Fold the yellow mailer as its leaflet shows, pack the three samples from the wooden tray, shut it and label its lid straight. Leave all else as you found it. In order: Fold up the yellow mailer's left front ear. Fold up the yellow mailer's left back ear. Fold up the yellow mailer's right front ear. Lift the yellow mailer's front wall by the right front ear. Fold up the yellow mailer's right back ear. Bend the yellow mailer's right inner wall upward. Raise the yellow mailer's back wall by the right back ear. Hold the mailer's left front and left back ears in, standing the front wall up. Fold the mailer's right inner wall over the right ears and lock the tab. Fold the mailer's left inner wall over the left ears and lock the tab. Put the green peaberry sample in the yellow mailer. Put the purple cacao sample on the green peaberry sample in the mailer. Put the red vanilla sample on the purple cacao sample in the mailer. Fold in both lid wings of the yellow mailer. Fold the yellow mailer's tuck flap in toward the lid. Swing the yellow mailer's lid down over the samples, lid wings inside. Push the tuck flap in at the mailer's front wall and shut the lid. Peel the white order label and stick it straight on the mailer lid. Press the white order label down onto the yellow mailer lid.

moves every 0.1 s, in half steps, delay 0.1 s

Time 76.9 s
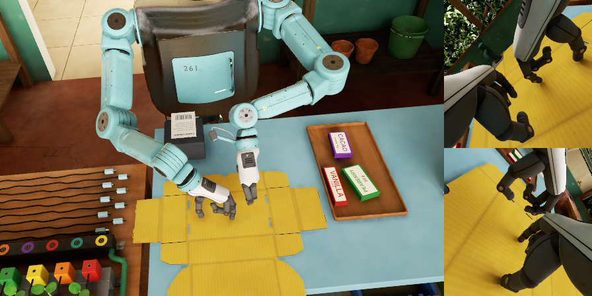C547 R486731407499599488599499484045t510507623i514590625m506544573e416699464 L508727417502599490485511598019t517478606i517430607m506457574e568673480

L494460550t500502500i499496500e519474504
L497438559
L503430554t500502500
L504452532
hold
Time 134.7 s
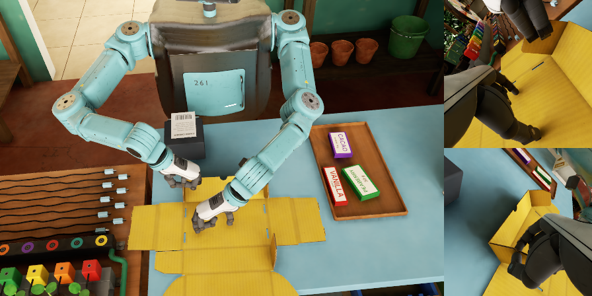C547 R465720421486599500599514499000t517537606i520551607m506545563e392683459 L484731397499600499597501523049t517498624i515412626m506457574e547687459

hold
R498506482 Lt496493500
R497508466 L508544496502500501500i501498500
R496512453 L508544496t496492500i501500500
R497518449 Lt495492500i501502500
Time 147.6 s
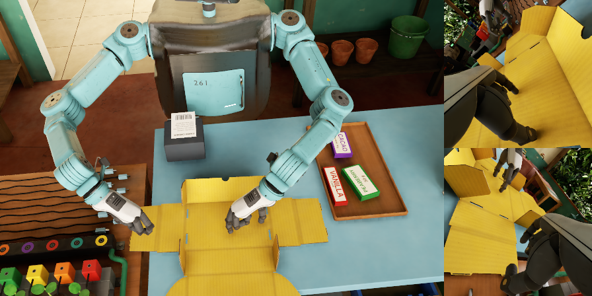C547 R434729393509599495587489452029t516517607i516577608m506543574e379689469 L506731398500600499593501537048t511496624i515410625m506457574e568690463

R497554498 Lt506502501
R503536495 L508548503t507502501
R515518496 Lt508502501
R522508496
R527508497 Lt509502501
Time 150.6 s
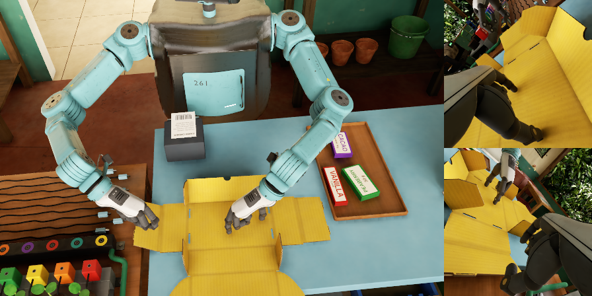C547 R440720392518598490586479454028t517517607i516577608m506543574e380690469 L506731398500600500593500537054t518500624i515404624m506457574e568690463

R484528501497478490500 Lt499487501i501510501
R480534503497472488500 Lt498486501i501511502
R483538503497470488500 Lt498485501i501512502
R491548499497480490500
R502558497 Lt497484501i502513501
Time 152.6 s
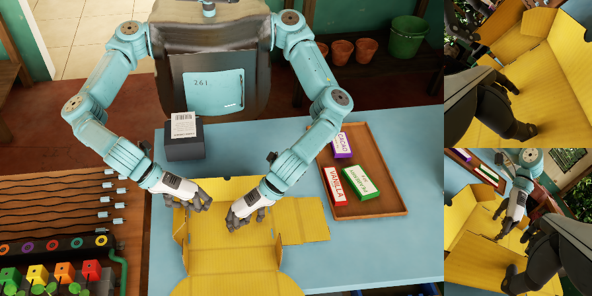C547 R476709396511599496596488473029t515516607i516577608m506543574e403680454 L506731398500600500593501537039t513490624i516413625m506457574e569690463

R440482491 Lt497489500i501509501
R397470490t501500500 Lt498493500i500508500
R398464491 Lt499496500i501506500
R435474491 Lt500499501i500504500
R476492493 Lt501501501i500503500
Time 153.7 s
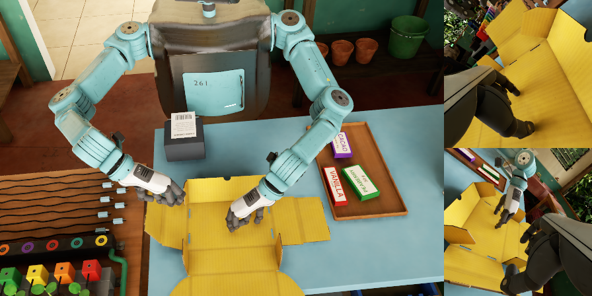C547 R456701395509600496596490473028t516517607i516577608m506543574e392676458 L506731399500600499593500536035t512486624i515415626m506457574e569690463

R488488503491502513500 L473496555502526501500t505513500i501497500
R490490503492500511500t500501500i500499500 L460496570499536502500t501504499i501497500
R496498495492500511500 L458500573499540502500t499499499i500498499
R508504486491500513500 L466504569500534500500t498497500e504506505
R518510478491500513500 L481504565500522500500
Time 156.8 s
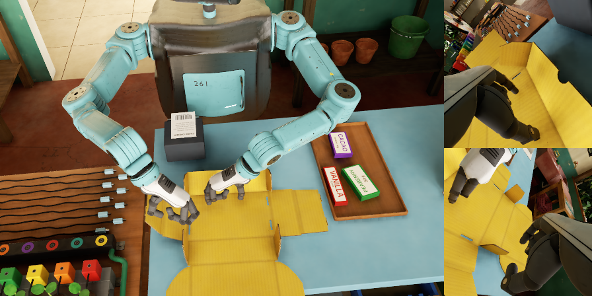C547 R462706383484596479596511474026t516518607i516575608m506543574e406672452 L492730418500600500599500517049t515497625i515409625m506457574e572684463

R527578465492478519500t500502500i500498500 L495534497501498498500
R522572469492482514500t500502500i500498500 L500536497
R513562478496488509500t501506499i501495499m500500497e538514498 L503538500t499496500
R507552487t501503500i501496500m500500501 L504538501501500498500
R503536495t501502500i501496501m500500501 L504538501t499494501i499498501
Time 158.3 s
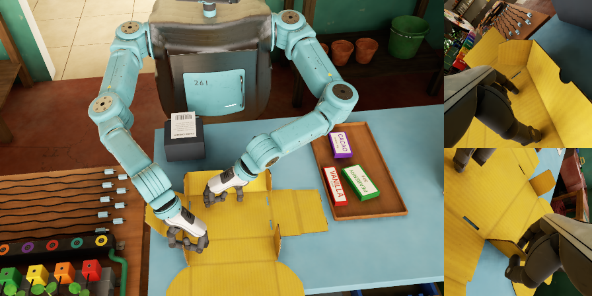C547 R468726377477593471597520487003t517533606i518557608m506543574e420679451 L491731417499600499598501518051t516500624i515410626m506457574e571685463

R503504495t500503500i501495500
Rt500503500i500495500 Lt498487500
Rt500499499i500499499
Rt501502498i501498498m500500499 Lt498486500i499497499
Rt501507496i501494495m500500497 Li499497499
R498504496t501511494i502491494 Lt498485500
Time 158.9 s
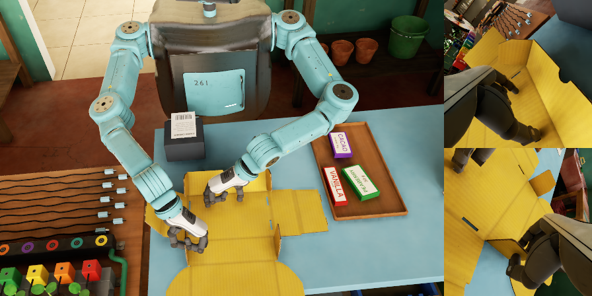C547 R468726377477593471597520487000t518535606i519552607m506544574e420679451 L491731417499600499598501518051t515499624i515409625m506457574e571685463

Rt501510495m500500497
Rt501511495i502490495m500500497
Rm500500497 Lt498485500
R497502498i502490494m500500497
R496492509m500500497 Lt498484500i499499500
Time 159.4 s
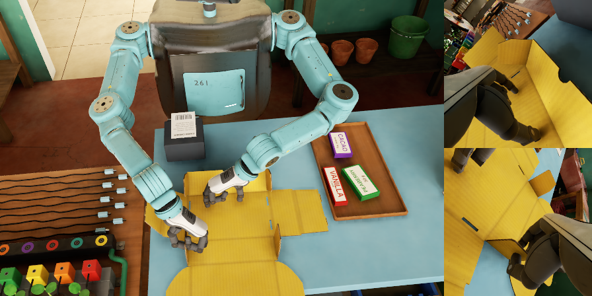C547 R468726377477593471597520487000t518536606i519552607m506544570e420679451 L491731417500600499598500518051t515499624i515408625m506457574e571685463

R494482523 Lt498484501
R494482535m500500497 Li499499501
R495488541 Lt498483501
R496496547t502512492m500500497
R498506548 Lt499484500i499500500
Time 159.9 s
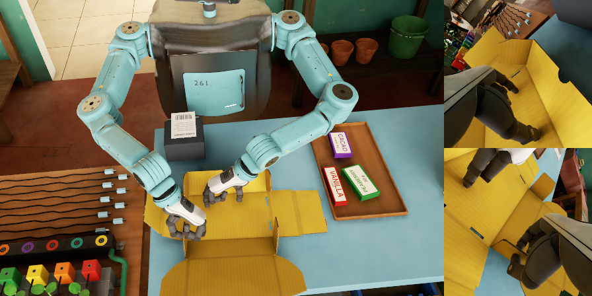C547 R468722384477593471597520487000t517536607i520551607m507545566e408679453 L491731417500600500598500518050t515497624i515408626m506457574e571685463

R496516547i502491495m500500497e456506513
R495524545 Li499501500
R494532543 Li499502500
R496538537
R497540525
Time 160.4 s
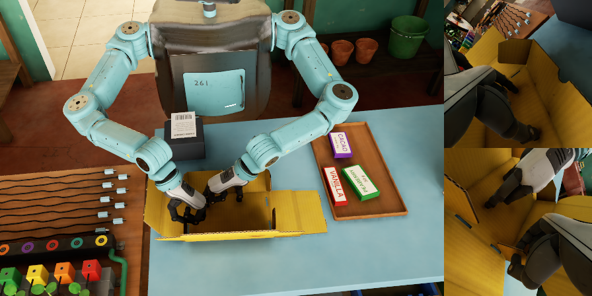C547 R467725396477593471597520487000t517536607i519551606m507545562e400682456 L491731417500600499598500518050t514497624i515408626m506457574e571685463

R497538515 Li500503500
R495528504 Lt500484500
Ri501492496m500500501 Li499504500
hold
Li500505500
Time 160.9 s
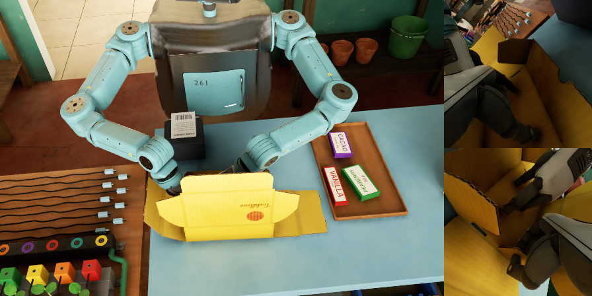C547 R467729400477593470597520487000t517535606i521550606m507545561e398683456 L491731417500600499598500518050t514497624i515407625m506457574e571685463

Lt501484500
R498516496 Li500505501
R498520496t503516490i500490494 Li500506501
R498526496t503517489
R496526495 L502514497e504498501
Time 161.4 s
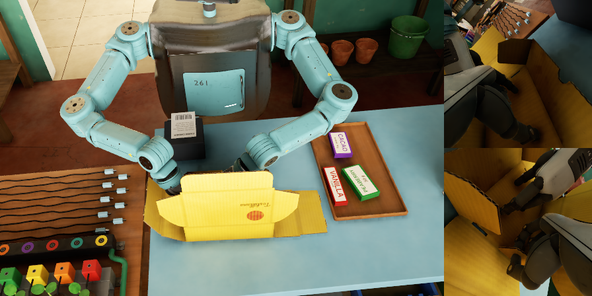C547 R467729400477593471597520487000t517535606i521550606m507546560e398684457 L491731417500600499598500518050t514497624i515408625m506457574e571685463

R496524492 L502470497i500507501e507476497
Rt503516491i502488492 L504424498502498504500t502488500e511462498
L508392499506494509500t500506500i500499500e516456502
L522410503514484518500t500513500e532472510
L538446505523474529500i500497500
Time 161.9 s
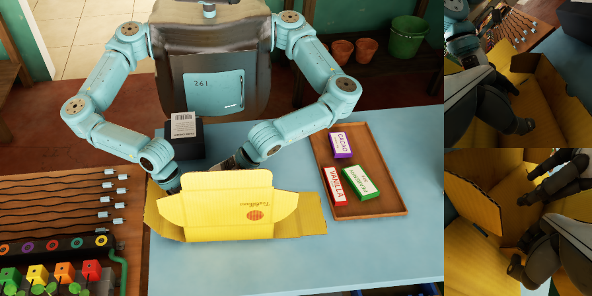C547 R468730400477593470597520487000t517535606i520550606m507546560e398684456 L493715418496600503598503521036t515486625i515413626m506457574e575677463

L549476508530468536500t500507500i500498500
L550490509533466540500
L549494510533466540500t500502499i500500499
L551496512534466539500
L551498512534466539500
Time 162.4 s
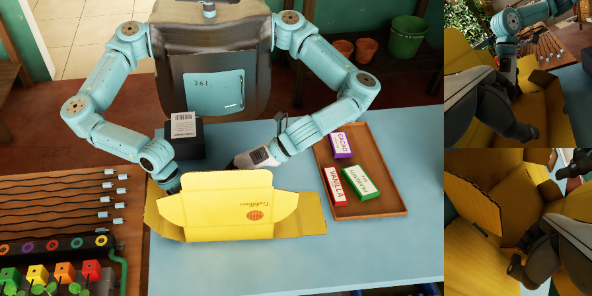C547 R468730400477593470597520487000t517535606i520550606m507546560e398684456 L504708422460589522582524552047t515496624i515411625m506457574e592686475

L549498510534466539500
L549498510533466540500t500499500e552524564
L550498513531466539500
L545504513532466538500
L535512510534468539500
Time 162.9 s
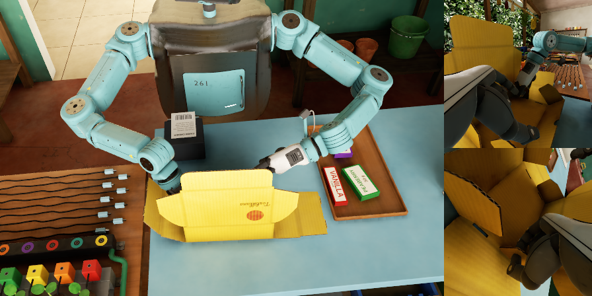C547 R468730400477593471597520487000t517535606i520550606m507546560e398684456 L516706426425560526551528581047t515496624i515411625m506457574e606692492

L523524506533468540500t499500499i500500499
L512536504531466539500
L504544498525472530500
L500548493516486516500
L500540483508498503500
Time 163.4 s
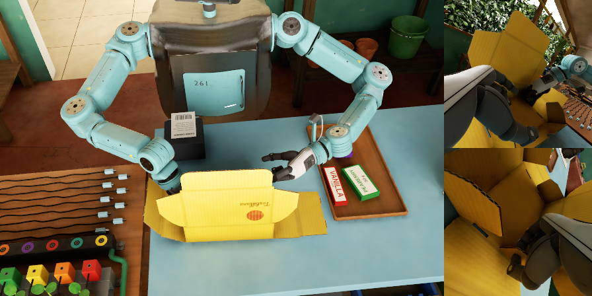C547 R468730400477593470597520487000t517535606i520550606m507546560e398684456 L519712427405528514519516597047t515496623i515411624m506457574e608702504

L499526474
L499512467503500500500t501500500
L500502463
L502498460503500500500t498499500
L500500458
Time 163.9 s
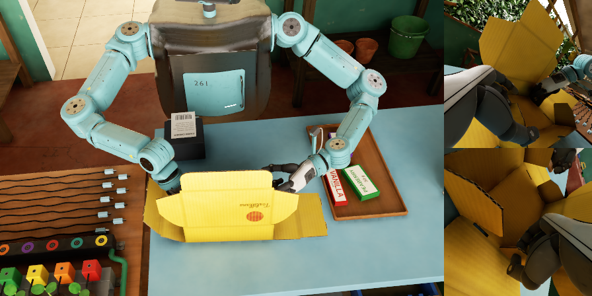C547 R468730399477593470597520487000t517535606i520550606m507546560e398684456 L519716420405526515519513597047t516496623i515411624m506457574e604704498

R494522498 L500504458503500500500
L500510458506500499500t496499500e482496470
L501518464507500500500t496499500e483496473
L500522468508500499500e483500478
L501528478511500498500t495499500
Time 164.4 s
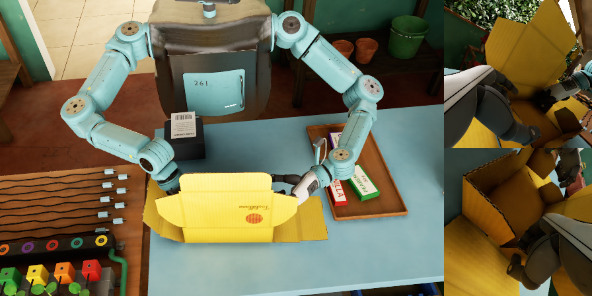C547 R467730399477593470597520487000t517535606i520550606m507546560e398684456 L520717411405525517519508598047t519496623i515411624m506457574e599703491

L500532486513498499500t494499500
L500528493510498500500t493499500
L498524499
Lt489500500m500499500
hold
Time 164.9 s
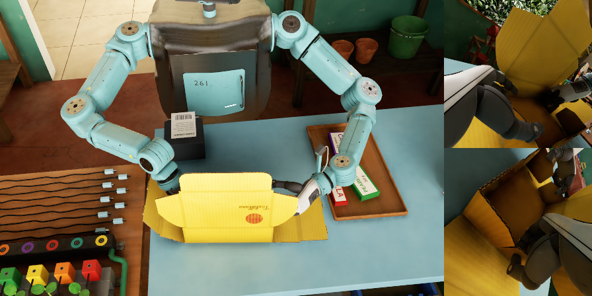C547 R467730399477593470597520487000t517535606i520550606m507546560e398684456 L520719408405524518518499598047t525495623i515411624m506456574e598703489

hold
R496520499t501509496i501494497m500500501 Lt489497496i500505492
R496516499t500499500i500499500 Lt490496493
R496514499i500501500 Lt490496493i500503493
R496508499 L497516500t490497498i499500500
R497494498t500500499 Lt491494499i499504499m500500499
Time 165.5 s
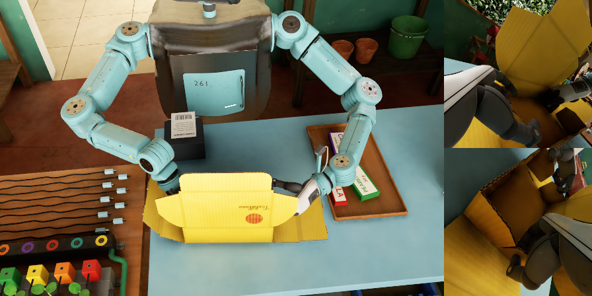C547 R467730399477593471597520487000t517533606i520550606m507547561e398684456 L520720408405524518518499598039t524491616i516417616m506456574e598703489

R498474499i500501500 Lt491493499i499506498m500500497
R498438499500500497500t500494500i499509501m500499502
R494408501501502496500t501496500i499508501m500496505 Lm500500497
R477400511505508486500t500492500i498512501m500499506e471456506 Lt493500499i499500500m500500497
R462406519508512479500t500497500i499506501m500500506e449464520 Lt493502499i499499500m500500497
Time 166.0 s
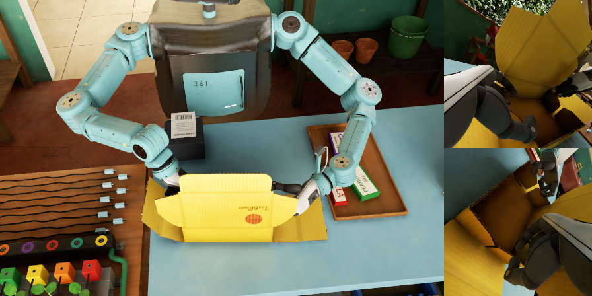C547 R465713400480594473598516485010t517527606i519560607m507544566e395676456 L520719408405524518518500598030t522484615i516422614m506456570e598703489

R448414524511514471500t500494501i499509501m500500506 Li499498500m500500497
R438428525512514469500t500498500i499505500m500499505 Lt493503500i499497501
R424460517510512465500t500497500i499506500m499499504 Li499497500m500501500
R412492506506508465500i499504500 Lt493503500i499498500m500501502
R403522495501506464500t499498500i499505500 Lm500500503
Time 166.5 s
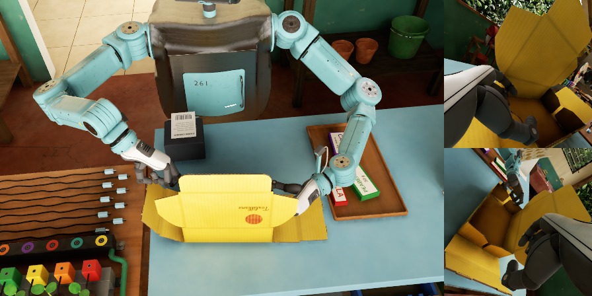C547 R448698406506598481596489475020t517522607i517570607m506543573e377677468 L520719408405524518518500598033t523487614i516419615m506457568e598703489

R400542488499504467500m500500501 Li499499500
R397552486499502467500t499497500i499504500 Lt492502500i499499500m500500502
R402550486498502469500i500502500e463528552 Li499499500m500500502
R438532490497502480500t500498500
R479512495
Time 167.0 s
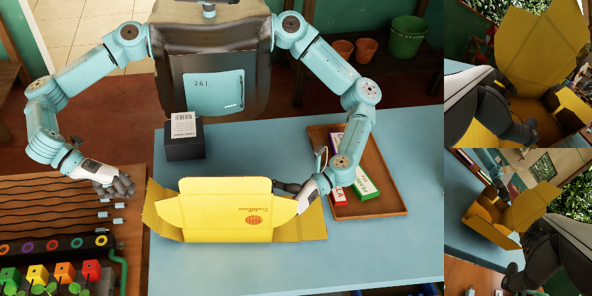C547 R425708403532592478589463473025t516519607i516575608m506543574e365685483 L519719408405525518518500598036t523488614i516418615m506457571e598703489

Lm500500501
hold
Lm500500501
R501502498
hold
R502500501
R503500502
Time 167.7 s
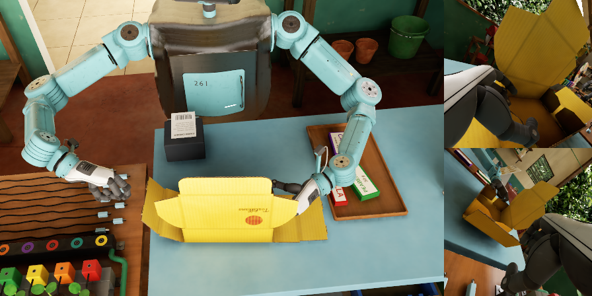C547 R425708403532592478589463473025t516519607i516575608m506543574e365685483 L520719408405524518518500598036t523488614i517418615m506457572e598703489

R502500501
hold
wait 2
Rt500499502i500503504m500500502
Rt501493511i500511513m499503518
Rt501482516i502522516m498523540
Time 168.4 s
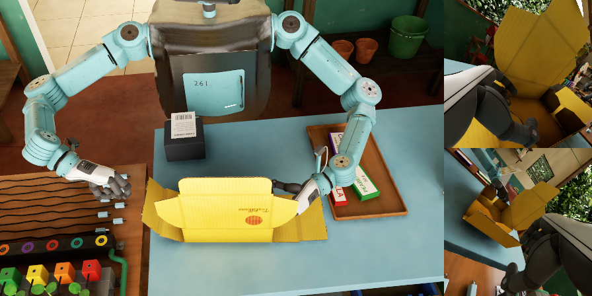C547 R425708404532592478589463473027t516518608i516577611m506543576e365685483 L520719408405524518518500598036t523488614i517418615m506457572e598703489

Rt498475513i503522511m498544544
Rt500478505i505516503m499553530
Rt500488500m500541510
Rt499496500i502504500
Rt499498500m500509499
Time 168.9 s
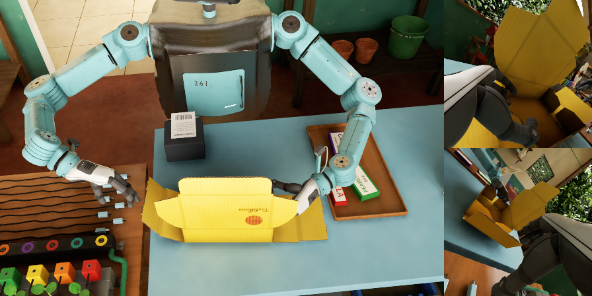C547 R425708404532592478589463473096t517490623i521604624m504601626e365685483 L520719408405524518518500598036t523488614i517418615m506457572e598703489

hold
Rt500502501i500497501m500499500
R501514498503500502500
R501526498504500505500
R501534498504502508500t500502501
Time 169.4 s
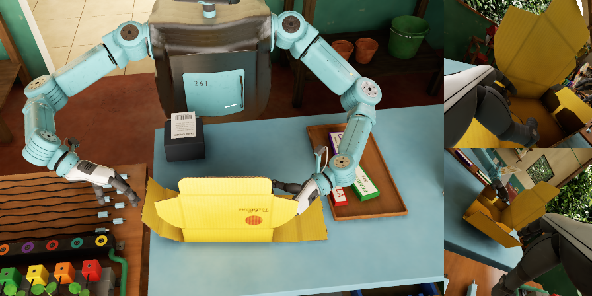C547 R425710404531593479589464472096t516490624i521602626m504604625e365686483 L520719408405524518518500598036t523488614i517418615m506457572e598703489

R500536497503502510500t500509502i500496501m500497500
R501536498501502508500t499504500i500499500m500496500
R502534497501502508500t499503499i500499499m500495500
R508530499501500506500t500501499m500495500
R515526496t500503500i500502498m500495500
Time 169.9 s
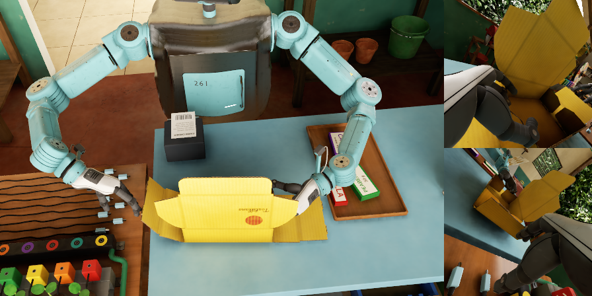C547 R425719404524595481591472470086t515497624i521596627m504599625e366688483 L520719408405524518518500598036t523488614i517418615m506457572e598703489

R531512495495494497500t500503500i500498498m500495500
R545498493490490490500t500509501i500504499m500498500
R553488491487488483500t500518500i500497500m500495500
R557482489488486479500t501524499i500491501m500492500
R557480489489486477500t501524498i500485501m500491500
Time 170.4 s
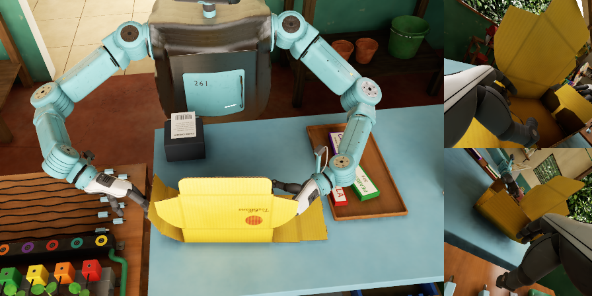C547 R436719402533591476590462479067t515511625i521594627m504592625e370692479 L520719408405524518518500598036t523488614i517418615m506457572e598703489

R556482491491484479500t501522496i500483499m500488499
R553488491491484481500t499485500i500500497m500499500e528516478 L500518503
R550494492493486485500t499481502i500503498m500500501
R551502490495484487500m500502501
R554506490493482485500t500497500i500499500m500497500
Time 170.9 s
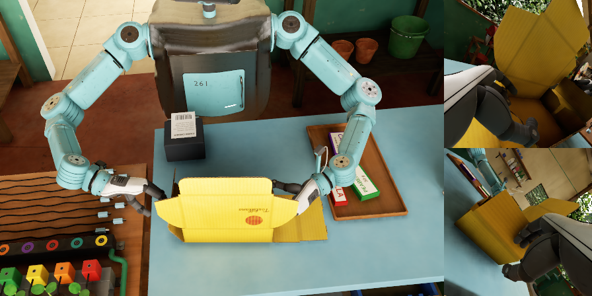C547 R450715400551582475584446495054t515514625i521582625m504583626e378697473 L520719408405524518518500598036t523489614i517418615m506457573e598703489

R554508490494482491500
R550508492496486499500t500503500m500498500
R546506494496490509500t500502500
R545506495496494517500t500509499i500496500m500497499
R541506497498500523500t501517497i500491499m500494499
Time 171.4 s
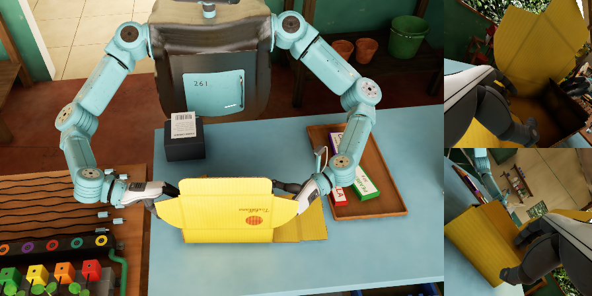C547 R463716399556580479583445509050t515515625i521579625m504580625e388698466 L520719408405525518518500598036t523488614i517418615m506457573e598703489

R537508500497506528500t501523495i500486498m500491498
R532514500498508533500t500495501i501502501m500499501
R524522500500510537500t499488502i501507501m500502501e508460481
R522534501503510537500t500487502i501508501e514464480
R513540499504508535500t500496501i500502500m500498500e518472481
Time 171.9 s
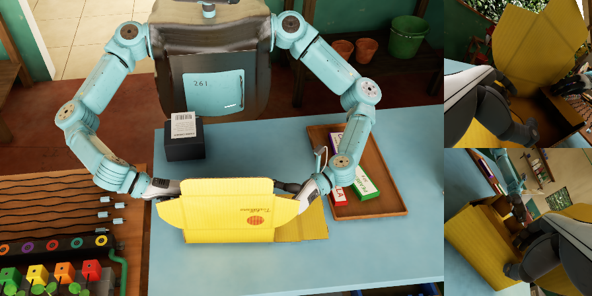C547 R470719399530592476595470504043t515518624i521577625m504576625e391690461 L520719408405524518518500598036t523489614i517418615m506457573e598703489

R503538500506506529500t501506500i500496500m500498500
R498532499505506521500t501511499i500493500m500498500
R496528499504504515500
R497524498505502511500t500507498i500495499m500498499
R497522498504502508500t500507499i500495499m500497499
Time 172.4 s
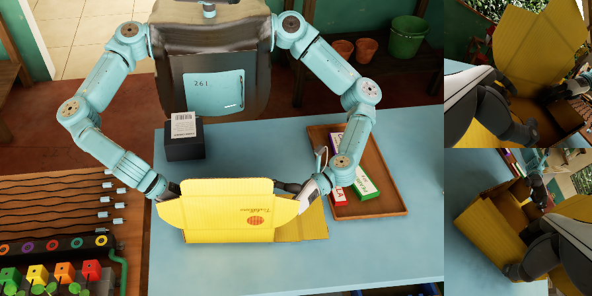C547 R470728399509597479600490499035t515523624i521573625m504574625e395688459 L520719408405525518518500598036t523489614i517418615m506457573e598703489

R497518498504502508500t500506499i500494499
R496514499503502510500t501506499m500498500
R494510498503502510500t501507499i500493499m500497500
R491508499503500507500t501508499i500492499m500496500
R488506499t501508498i499491498m500496499
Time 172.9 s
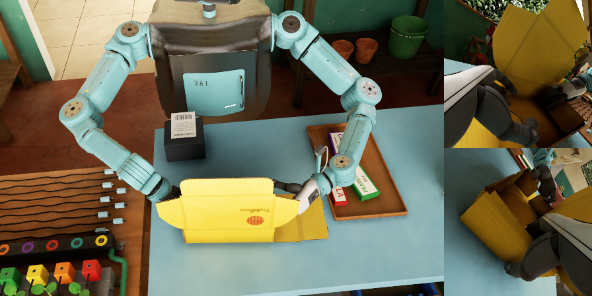C547 R469730399502598482600498497027t515529623i521570625m504571624e396687458 L520719408405524518518500598036t523489614i517418615m506457573e598703489

R487504498t501508498i499490498m500494499
R488502496501500498500t501508498i499489497
R490500497501500496500i500488497m500493498
R491498496501500496500t501507499i500487497
R492498497499500494500t501508498
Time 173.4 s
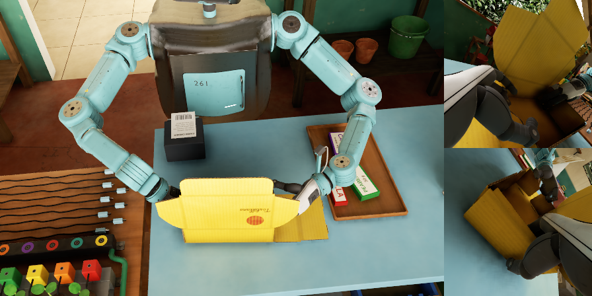C547 R467731400503598482600497498020t515533622i521568625m504569625e395687459 L520719408405524518518500598036t523489614i517418615m506457573e598703489

R493496495500500493500t501509498i499486496m501493498
Rt501511497i499484496m501492498
Rt501512497i499484495m500492498
Rt501513496i499484495m500492497
Rt501514495i499483494m500491497
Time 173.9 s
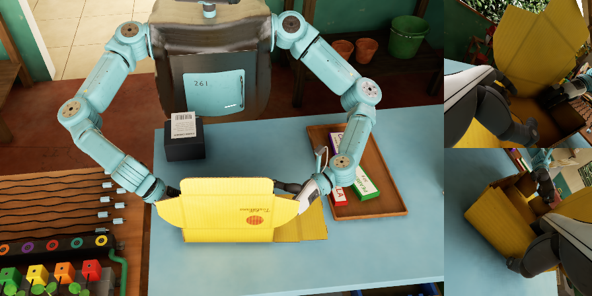C547 R467730399506598483600494498015t515535623i521565625m504566624e394688459 L520719408405524518518500598036t523488614i517418615m506457573e598703489

Rt501515495i499483494
Rt502516495i499483494m500491497
Rt502517494i499483494
Rt502518493i499482493m500491496
R498498496500500497500
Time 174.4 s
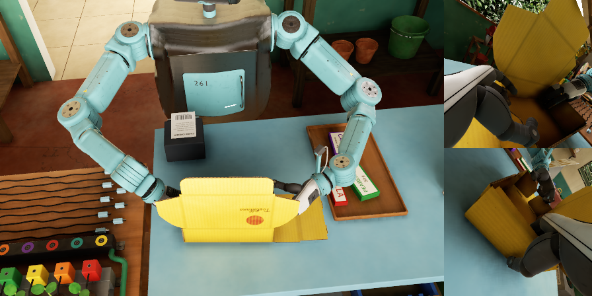C547 R467730399506598483600494498012t515536622i521563625m504563624e394688459 L520719408405524518518500598036t523488614i517418615m506457573e598703489

R498496496499500494500t502520493i499481493m501490496
R498496496499500492500
hold
R500498497
R501496498t502516494i500483493
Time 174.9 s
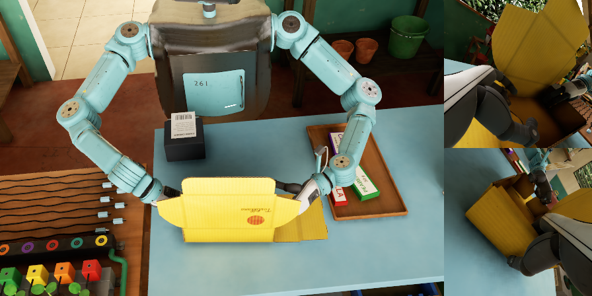C547 R466730399509598482599490498009t515538623i521562625m505563624e393689460 L520719408405524518518500598036t523488614i517418615m506457573e598703489

Rt501510497i500487495m500493497
hold
hold
R499504502486500502500t501509497i499488496
R500506503471502506500t501507498i499490497m499494498
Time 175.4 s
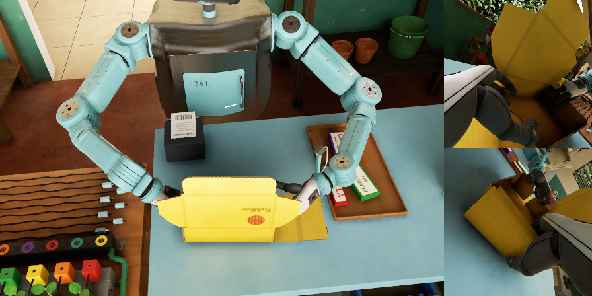C547 R467729399509597478600491498010t515537623i521562625m505562624e392689460 L520719408405524518518500598036t523489614i517418615m506457573e598703489

R501506506465502507500t500506498i499491497m499495498
R499506504465502507500
R499506504465502507500t500508498e470498518
R499508504464504506500t500507498
R499508504463504508500
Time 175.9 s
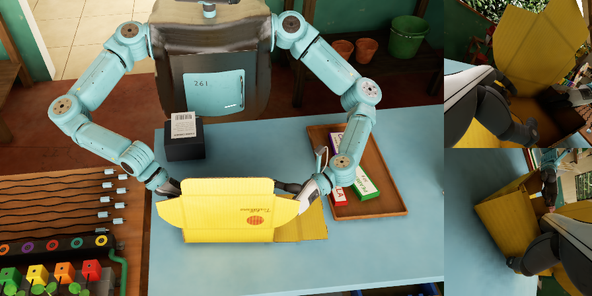C547 R467730400502586449600497498011t515535624i521561624m504562624e385689465 L520719408405524518518500598036t523488614i517418615m506457573e598703489

R499510504465502507500
R499512502472502505500t500506498i500493498m501497498
R499514502478502504500
R499520502485500504500i500494498
R497526500489500502500t499509497i499493498m500497499
